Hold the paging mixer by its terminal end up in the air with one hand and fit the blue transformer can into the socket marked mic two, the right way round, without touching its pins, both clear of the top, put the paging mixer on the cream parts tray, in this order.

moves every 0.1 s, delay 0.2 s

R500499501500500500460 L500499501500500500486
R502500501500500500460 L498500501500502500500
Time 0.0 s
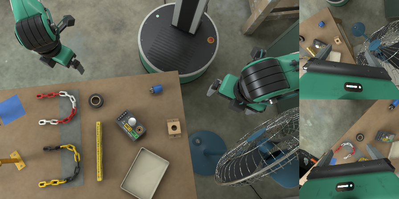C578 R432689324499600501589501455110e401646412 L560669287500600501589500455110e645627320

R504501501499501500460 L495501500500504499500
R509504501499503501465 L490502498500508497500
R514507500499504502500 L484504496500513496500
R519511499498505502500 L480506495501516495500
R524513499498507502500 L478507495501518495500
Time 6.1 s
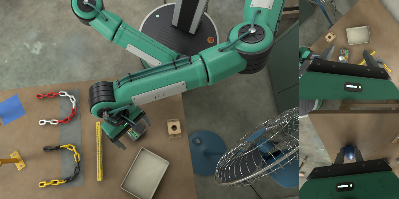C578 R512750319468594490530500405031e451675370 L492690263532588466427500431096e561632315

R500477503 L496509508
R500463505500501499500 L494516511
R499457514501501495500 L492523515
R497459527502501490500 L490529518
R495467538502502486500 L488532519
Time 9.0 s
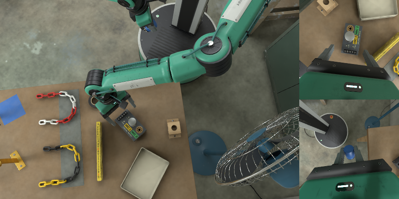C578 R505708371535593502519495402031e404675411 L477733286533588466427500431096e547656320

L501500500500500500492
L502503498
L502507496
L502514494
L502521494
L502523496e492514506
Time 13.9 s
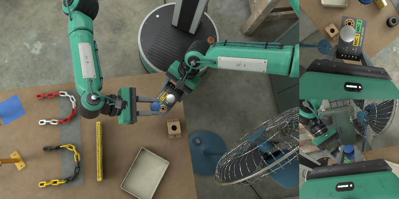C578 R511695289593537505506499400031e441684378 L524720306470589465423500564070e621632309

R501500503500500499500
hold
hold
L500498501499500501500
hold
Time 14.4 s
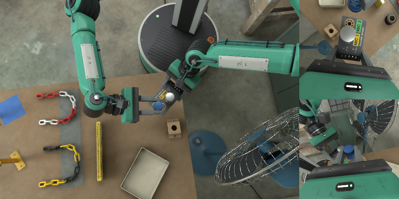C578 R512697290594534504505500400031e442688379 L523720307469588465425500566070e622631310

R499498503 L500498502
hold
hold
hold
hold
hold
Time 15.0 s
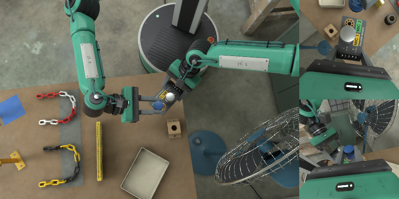C578 R512697291594534504505499400031e441688380 L523720307469588465425500567070e622632310

hold
R504502504
R508505506500499501500
R510509508
R510511508
R506511506500499500500
R502507503
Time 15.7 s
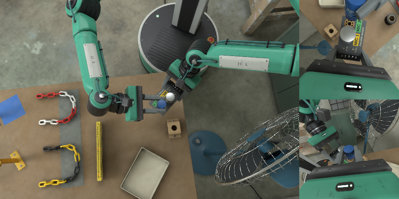C578 R516701293593535505506500400031e442691381 L523720307469588465425500567070e622632310

R500505502
R500504502
R499502502
R499502502
hold
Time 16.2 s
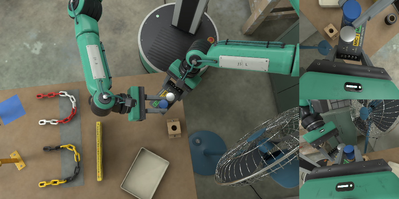C578 R517704293593535506507500400031e442692381 L523720307469588465425500567070e622632310

hold
hold
R500499502500500500519
hold
hold
hold
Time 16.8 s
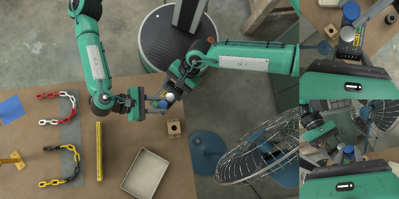C578 R516705293593535506507500400045e443693381 L523720307469588465425500567070e622632310

R498498501501501500540
R495496501503502499540
R491494501507503498540
R486493502512504497500
R486495502515504496500
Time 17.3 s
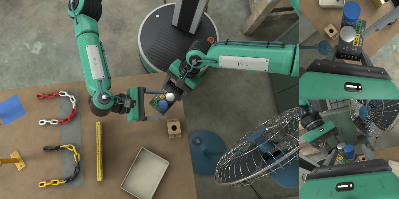C578 R516705293594535506505502400090e442693381 L523720307469588465425500566070e622632310

R491499503517505495500
R496502503517506495500
R498504503517506496500
R498504503517506495500
R498504503517506495500
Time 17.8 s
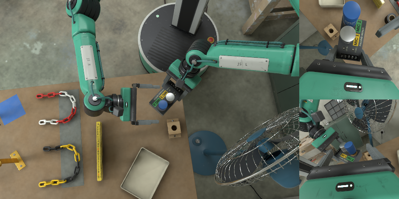C578 R510704293597525505497533406110e440695383 L523720307469588465425500567070e622632310

R498504504517505495500
R498504504518505495500
R498504503518506495500
R498504503517506496500
R498505503517505496500
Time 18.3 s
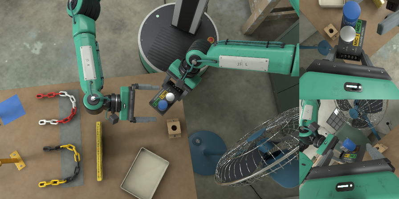C578 R509707294599516502492560421110e440698386 L523720307469588465425500567070e622632310

R498504502517505495500
R498504502517506495500
R498504503517506495500
R498504503517506495500
R500503502517506496500
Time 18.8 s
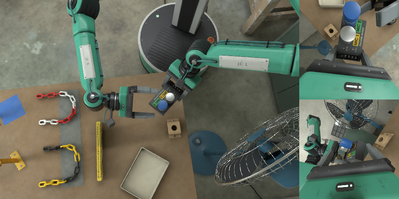C578 R509710295600508496491584446110e438702390 L523720307469588465425500567070e622632310

R505503500518506496500
R511501498517506495500
R516500497517505495500
R517498497516505496500e503500498
R515498497513505496500e502499498
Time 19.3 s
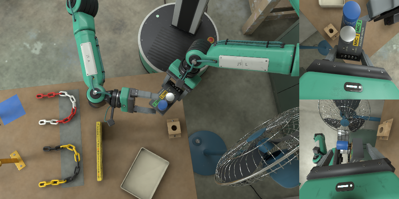C578 R511712294599503486494597478110e436706393 L523720307469588465425500567070e622632310

R510499498509503497500e503500498
R505499500505502499500
R501499501502501500500
hold
hold
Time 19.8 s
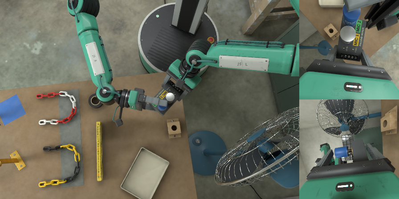C578 R517712292598501480499600500110e436706393 L523720307469588465425500567070e622632310

R500498502499500500476
hold
R500499501500500500500
hold
R500499502500500500460
R500501502500500500460
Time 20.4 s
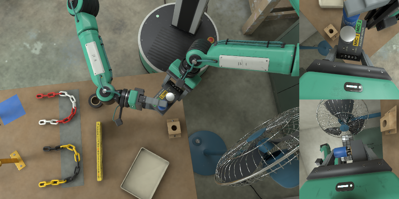C578 R517712292598501480499600500087e436706393 L523720307468588464425500566070e622632310

R500501502500500500460
R500501501500500500460
R500500501499500500460
R500499502499500500460
hold
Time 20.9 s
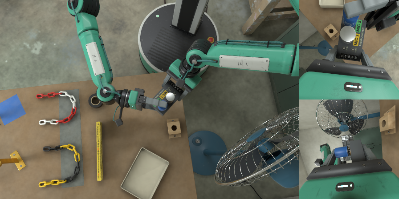C578 R517713292598501480499600500081e437707393 L523720307468588465425500566070e622632310

hold
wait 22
R500500501
R500501501 L499497501499500501500
R500502502 L499497501498500502500
R500502502
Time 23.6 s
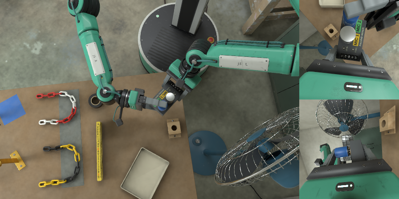C578 R517713292598501480499600500081e437707393 L523720307469588465425500566070e622632310

R500502502
hold
R500500502500500500460
R500500502500500501460
R500500502499500501460
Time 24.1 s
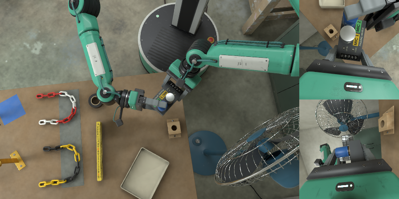C578 R517714292598501480499600500077e437707393 L523720307468588464425500566070e622632310

hold
L500496501499500501500
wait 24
R500499502500500500500
hold
hold
hold
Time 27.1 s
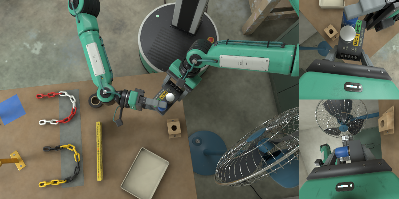C578 R517714292598501479499600501077e437707393 L523720307467587464425500567070e623632310

hold
R500499502
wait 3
R500499502500500500525
hold
hold
R499498501 L500498502
R497498502499500500500
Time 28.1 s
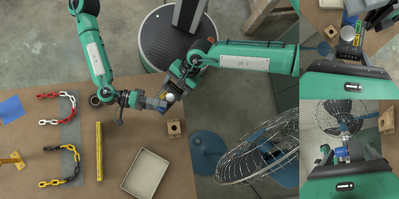C578 R517714292598501480499600501102e437707393 L523720306467587464425500566070e623632310

R491499503
R480500506499500500500
R466500509
R457496510 L499498500
R454490507 L497499494
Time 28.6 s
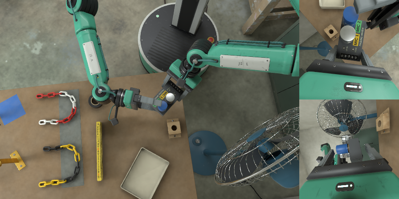C578 R511714294598501479499600500102e435707395 L523720306467587464425499566070e623632310

R461486503 L494502484499498500500
R475485500 L491505471499497500500
R488487498 L488507461499496501500
R496493498 L487507456499495501500
R500497500 L486508454499495500500
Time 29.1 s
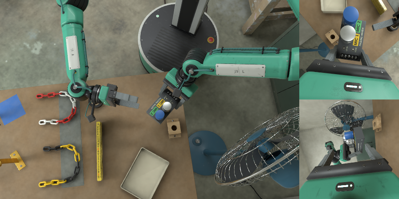C578 R492709295598501479499600500102e426703399 L520722297469587463423500564070e620633309

R501498502 L486508453499495500500e476508495
L485508453500496501500e477508496
L486507453499496501500
L486508453499495500500
L485508453499495500500
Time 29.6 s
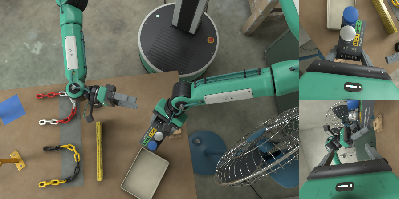C578 R491708294598501479499600500102e426702399 L512729268473588461418500557070e608639306

L486508454499495501500
L487507456499495501500e468521498
L489505463499496500500e470518500
Re504500497 L492503474e476515501
L496501486498498501500
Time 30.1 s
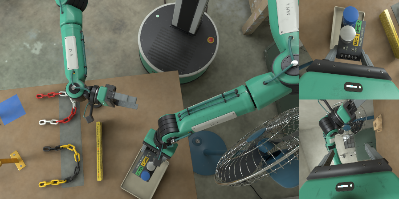C578 R491708294598501479499600500102e426702399 L505734245476589460413500550070e596646305

L499497495
L500497500
hold
hold
hold
hold
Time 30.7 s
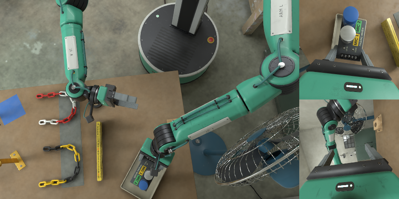C578 R491708294598501479499600500102e426702399 L503736239477588458412500548070e590650305

R501499501 L499496502
hold
hold
hold
L501502500
L501508497
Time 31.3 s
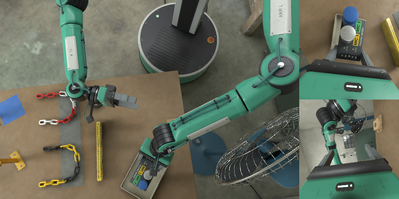C578 R491708294598501480499600500102e426702399 L503735239477588458412500548070e590650305

L501516496
L502520495
L502518498
L501511501
R501498502 L500505502
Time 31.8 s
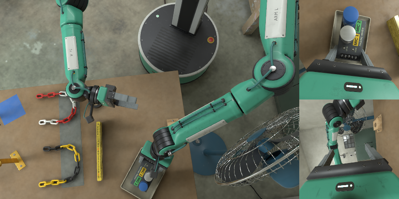C578 R491708294598501479499600500102e426702399 L503744237477588459412500548070e588656305

L500503502
L500502502500500500500
hold
hold
L500498501499500500500
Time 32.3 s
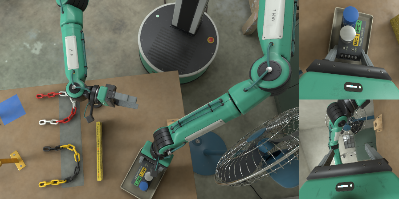C578 R492708295598501479499600500102e426702399 L503747237477587457412500548070e587658306

hold
hold
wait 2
L501497502
hold
hold
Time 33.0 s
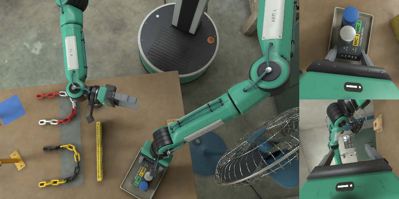C578 R492708294598501479499600500102e426702399 L503747237478587457412501548070e587658306

hold
L500499501500500500512
hold
hold
hold
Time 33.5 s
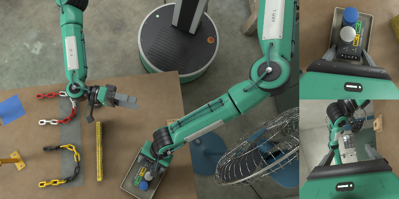C578 R492708294598501479499600500102e426702399 L503747237477587457412501548082e587658306

L501498501
L501493502502500500500
L502485503
L503471505
L504458508
L506451511e514472499
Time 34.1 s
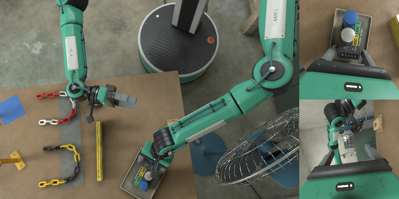C578 R492708294598501480499600500102e427702399 L504743237478588459412500548082e588657305

L507453513e514469501
L506464511e510479501
L504477508
L502489504
hold
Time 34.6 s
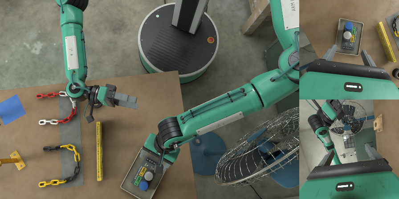C578 R492708295598501480499600500102e427702399 L507721243477588458412500548082e597642305

hold
hold
hold
hold
hold
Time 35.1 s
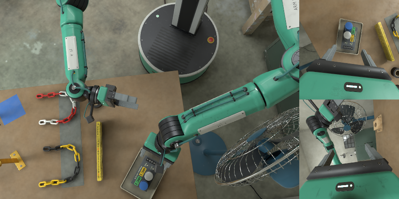C578 R492708294598501480499600500102e427702399 L507719243477588459412500548082e598641305

hold
hold
hold
hold
hold
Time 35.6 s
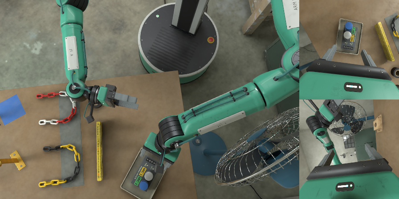C578 R492708294598501480499600500102e427702399 L507719243477588459412500548082e598641305

done
